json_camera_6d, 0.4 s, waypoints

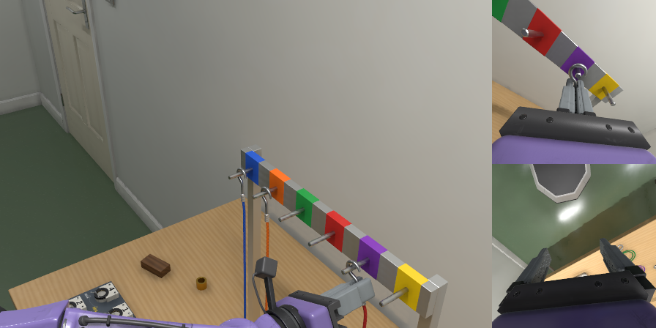R -280 622 720, 0 85 53, -18 -52 84, 94. L 167 182 838, 82 -30 48, 49 -5 -87, 7. Base. Camera 1149, -1 -85 -53
{"right": {"position": [-0.280, 0.622, 0.720], "rotation": [-0.984, 0.098, -0.147, -0.177, -0.520, 0.836], "gripper": 0.094}, "left": {"position": [0.167, 0.182, 0.838], "rotation": [-0.285, -0.953, -0.107, 0.490, -0.049, -0.871], "gripper": 0.007}, "base": [0.000, 0.000, 0.000]}

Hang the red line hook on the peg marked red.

{"right": {"position": [-0.281, 0.622, 0.720], "rotation": [-0.984, 0.098, -0.147, -0.177, -0.520, 0.835], "gripper": 0.094}, "left": {"position": [0.113, 0.178, 0.844], "rotation": [-0.192, -0.944, -0.268, 0.530, 0.130, -0.838], "gripper": 0.000}, "base": [0.000, 0.000, 0.000]}
